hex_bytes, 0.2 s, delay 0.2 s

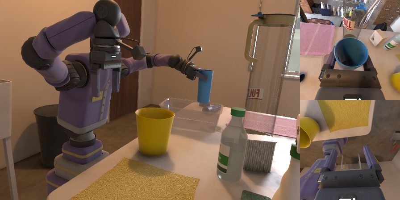R -102 118 574, 0 100 0, -46 0 -89, 68. L 265 137 1047, 80 32 -50, -53 -1 -85, 59. Camera 1126, 1 24 97, 100 -5 0

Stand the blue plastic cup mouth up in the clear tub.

8008008008008008000006F080885B7EF7F482333B
